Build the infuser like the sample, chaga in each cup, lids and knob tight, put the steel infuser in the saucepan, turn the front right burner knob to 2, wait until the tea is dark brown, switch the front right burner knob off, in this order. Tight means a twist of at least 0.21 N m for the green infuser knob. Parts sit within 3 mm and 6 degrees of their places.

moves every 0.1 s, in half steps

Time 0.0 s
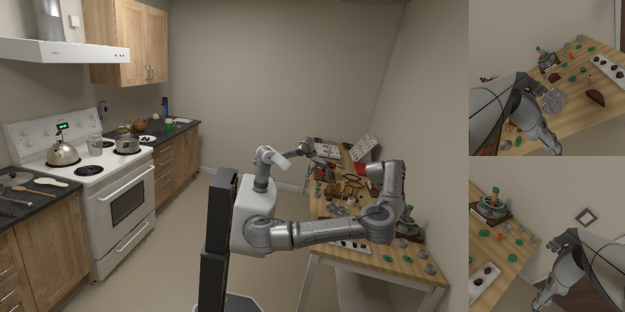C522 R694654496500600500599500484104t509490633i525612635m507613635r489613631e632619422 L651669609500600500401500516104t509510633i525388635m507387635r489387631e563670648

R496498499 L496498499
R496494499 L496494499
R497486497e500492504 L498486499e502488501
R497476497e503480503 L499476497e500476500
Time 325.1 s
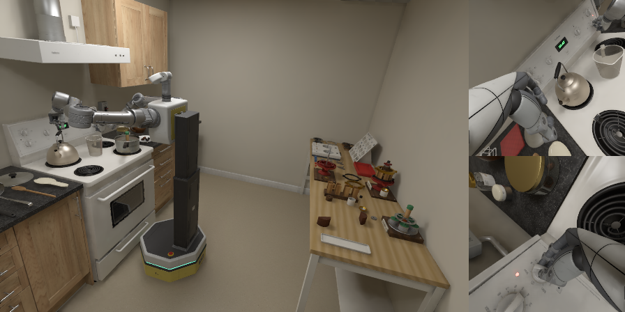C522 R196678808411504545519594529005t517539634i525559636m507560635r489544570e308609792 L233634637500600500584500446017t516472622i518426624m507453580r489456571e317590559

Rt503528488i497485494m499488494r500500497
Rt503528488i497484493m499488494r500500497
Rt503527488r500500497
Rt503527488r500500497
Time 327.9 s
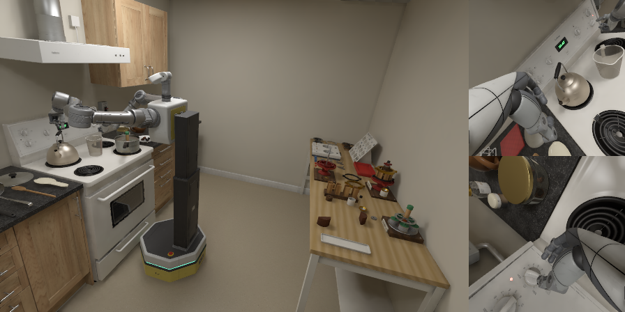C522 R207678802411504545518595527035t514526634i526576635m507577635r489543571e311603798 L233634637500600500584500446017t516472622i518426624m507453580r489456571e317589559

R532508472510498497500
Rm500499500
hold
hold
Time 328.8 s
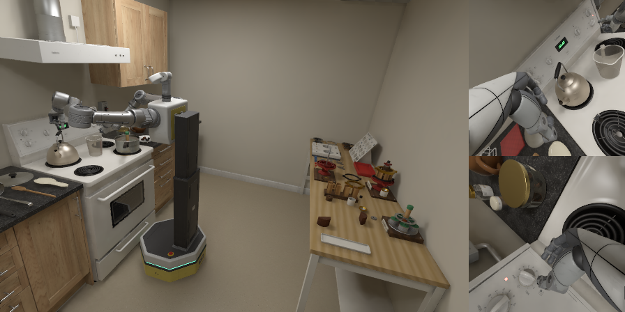C522 R209679799411504545519593530034t514526634i526576635m507576635r489543571e310603798 L233634637500600500584500446017t516472622i518426624m507453580r489456571e317589559

hold
hold
hold
hold
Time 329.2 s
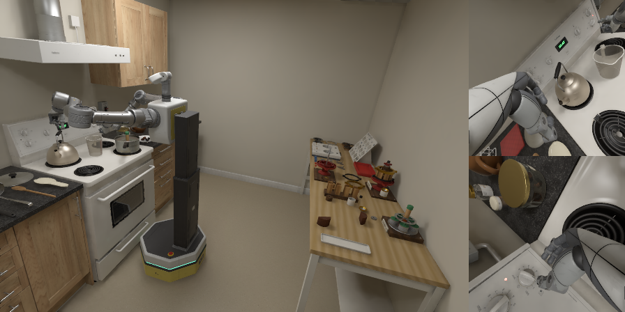C522 R209679800411504545519593530034t514526634i526576635m507576635r489543571e310603798 L233634637500600500584500446017t516472622i518426624m507453580r489456571e317589559

hold
hold
hold
hold
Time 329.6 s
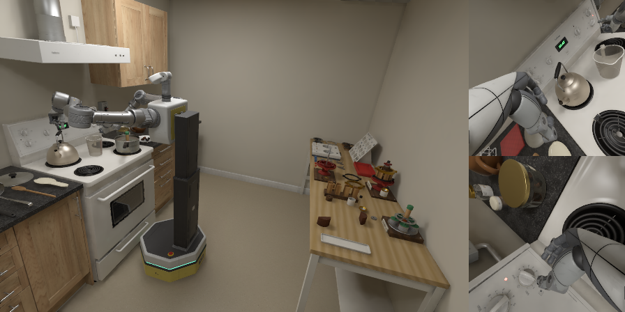C522 R209679799411504545519593530034t514526634i526576635m507576635r489543571e310603798 L233634637500600500584500446017t516472622i518426624m507453580r489456571e317589559

hold
hold
hold
hold
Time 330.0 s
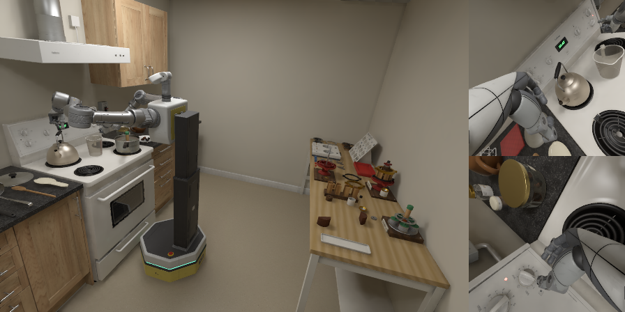C522 R209679799411504545519593530034t514526634i526576635m507576635r489543571e310603798 L233634637500600500584500446017t516472622i518426624m507453580r489456571e317589559

hold
hold
hold
hold
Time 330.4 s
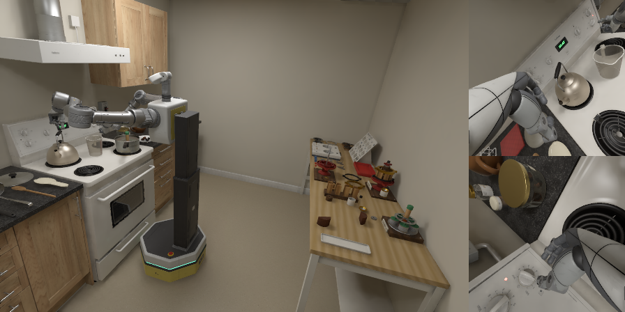C522 R209679799411504545519593530034t514526634i526576635m507576635r489543571e310603798 L233634637500600500584500446017t516472622i518426624m507453580r489456571e317589559

hold
hold
hold
hold
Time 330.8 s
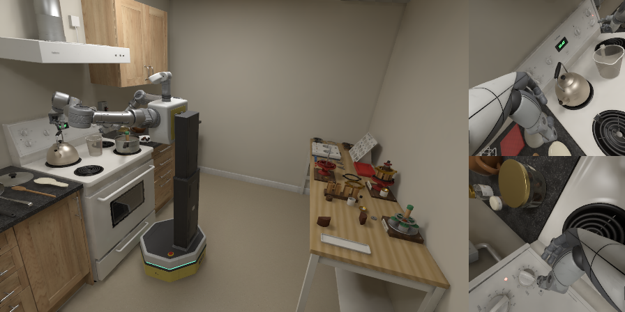C522 R209679799411504545519593530034t514526634i526576635m507576635r489543571e310603798 L233634637500600500584500446017t516472622i518426624m507453580r489456571e317589559

hold
hold
hold
hold
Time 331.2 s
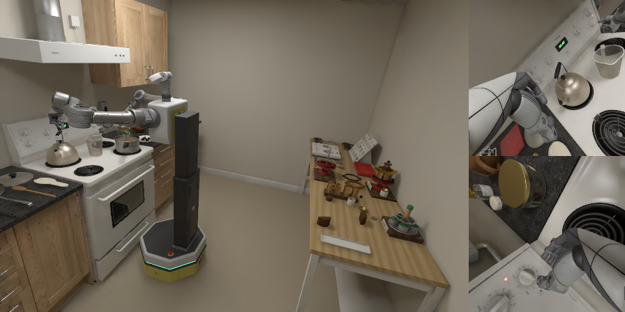C522 R209679799411504545519593530034t514526634i526576635m507576635r489543571e310603798 L233634637500600500584500446017t516472622i518426624m507453580r489456571e317589559

hold
hold
hold
hold
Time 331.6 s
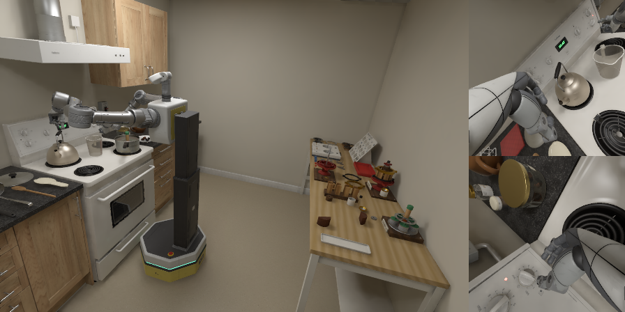C522 R209679799411504545519593530034t514526634i526576635m507576635r489543571e310603798 L233634637500600500584500446017t516472622i518426624m507453580r489456571e317589559

hold
hold
hold
hold
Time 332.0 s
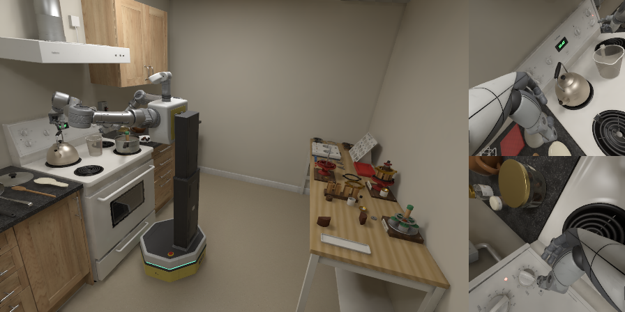C522 R209679799411504545519593530034t514526634i526576635m507576635r489543571e310603798 L233634637500600500584500446017t516472622i518426624m507453580r489456571e317589559

hold
hold
hold
hold
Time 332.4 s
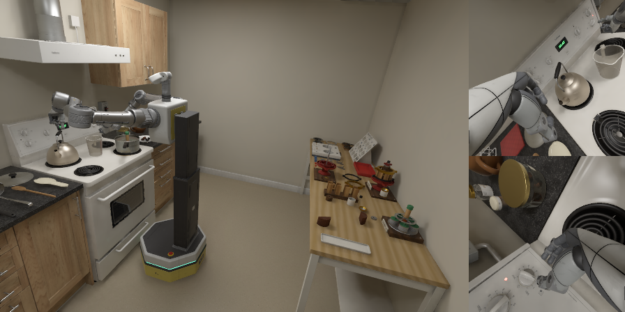C522 R209679799411504545519593530034t514526634i526576635m507576635r489543571e310603798 L233634637500600500584500446017t516472622i518426624m507453580r489456571e317589559

hold
hold
hold
hold
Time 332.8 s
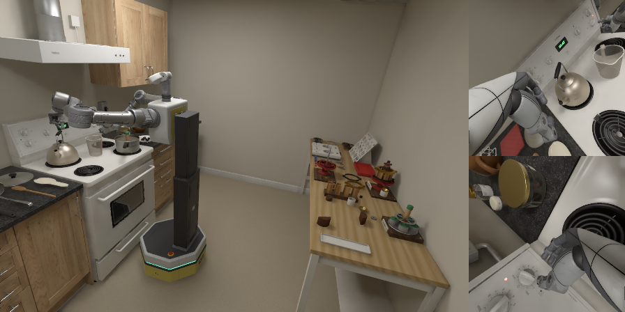C522 R209679799411504545519593530034t514526634i526576635m507576635r489543571e310603798 L233634637500600500584500446017t516472622i518426624m507453580r489456571e317589559

hold
hold
hold
hold
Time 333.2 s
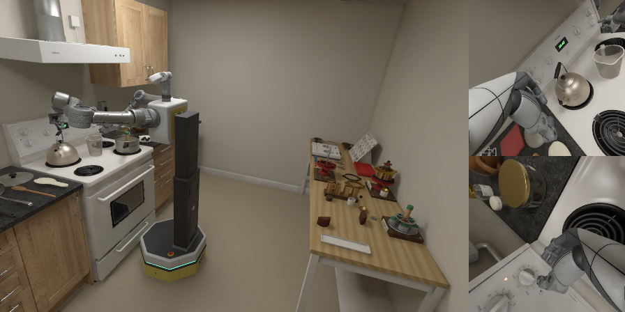C522 R209679799411504545519593530034t514526634i526576635m507576635r489543571e310603798 L233634637500600500584500446017t516472622i518426624m507453580r489456571e317589559

hold
hold
hold
hold
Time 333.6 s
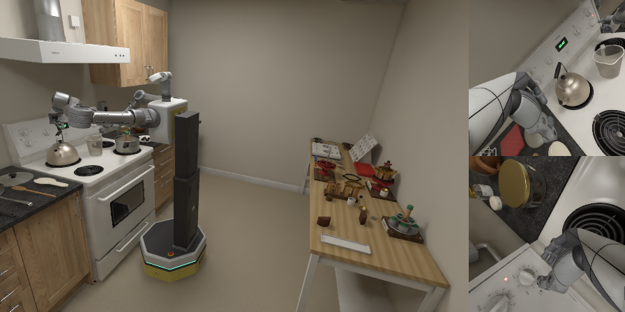C522 R209679799411504545519593530034t514526634i526576635m507576635r489543571e310603798 L233634637500600500584500446017t516472622i518426624m507453580r489456571e317589559

hold
hold
hold
hold
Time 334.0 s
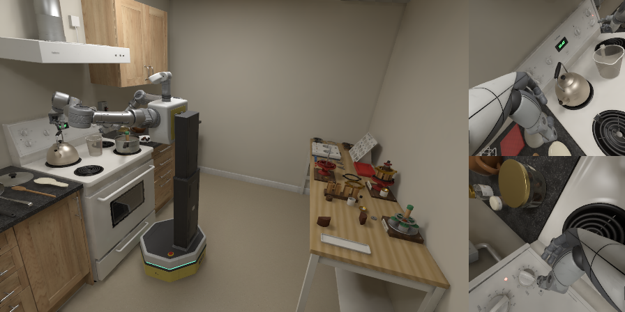C522 R209679799411504545519593530034t514526634i526576635m507576635r489543571e310603798 L233634637500600500584500446017t516472622i518426624m507453580r489456571e317589559

hold
hold
hold
hold
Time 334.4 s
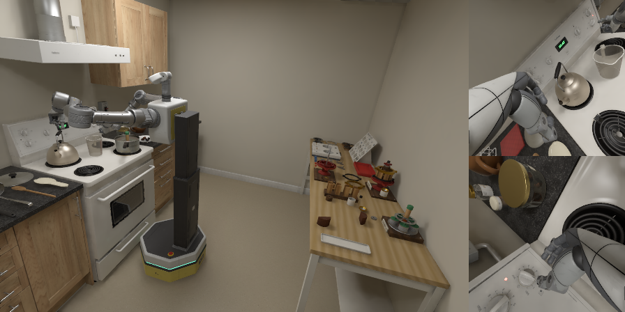C522 R209679799411504545519593530034t514526634i526576635m507576635r489543571e310603798 L233634637500600500584500446017t516472622i518426624m507453580r489456571e317589559

hold
hold
hold
hold
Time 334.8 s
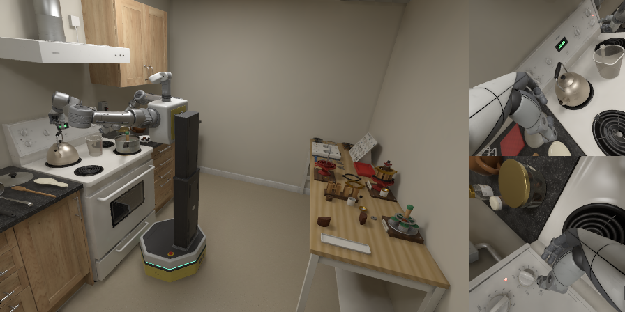C522 R209679799411504545519593530034t514526634i526576635m507576635r489543571e310603798 L233634637500600500584500446017t516472622i518426624m507453580r489456571e317589559

hold
hold
hold
hold
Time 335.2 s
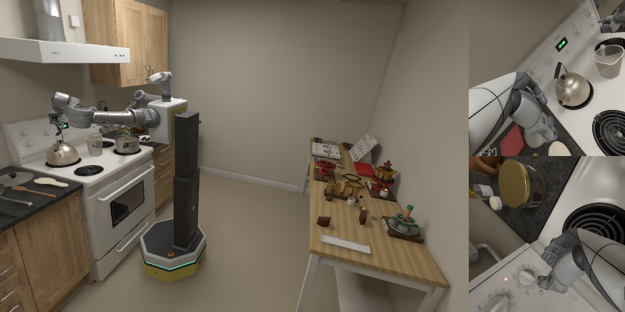C522 R209679799411504545519593530034t514526634i526576635m507576635r489543571e310603798 L233634637500600500584500446017t516472622i518426624m507453580r489456571e317589559

hold
hold
hold
hold
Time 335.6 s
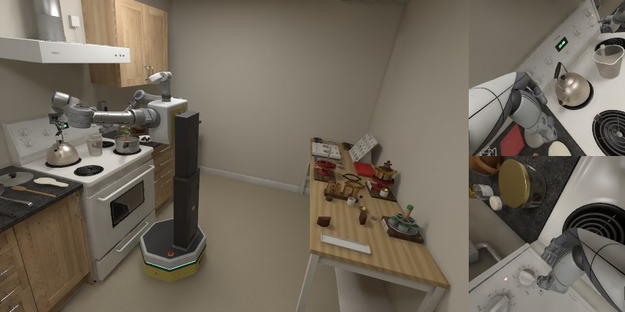C522 R209679799411504545519593530034t514526634i526576635m507576635r489543571e310603798 L233634637500600500584500446017t516472622i518426624m507453580r489456571e317589559

hold
hold
hold
hold
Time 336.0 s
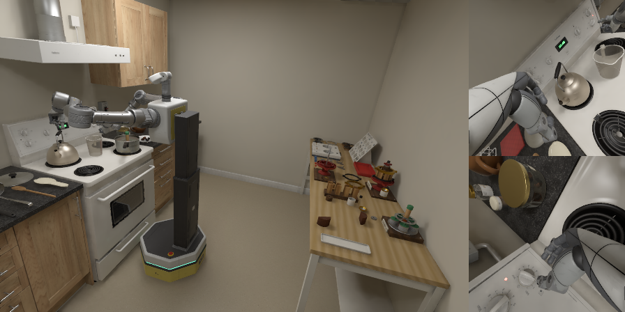C522 R209679799411504545519593530034t514526634i526576635m507576635r489543571e310603798 L233634637500600500584500446017t516472622i518426624m507453580r489456571e317589559

hold
hold
hold
hold
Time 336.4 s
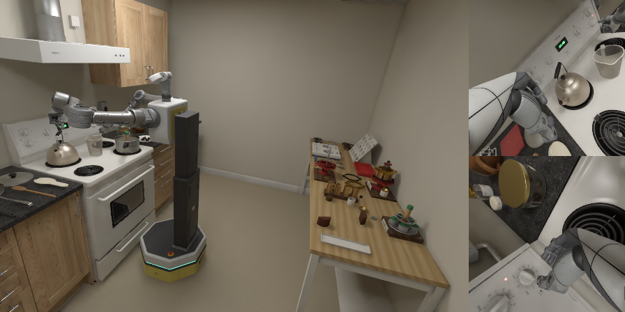C522 R209679799411504545519593530034t514526634i526576635m507576635r489543571e310603798 L233634637500600500584500446017t516472622i518426624m507453580r489456571e317589559

hold
hold
hold
hold
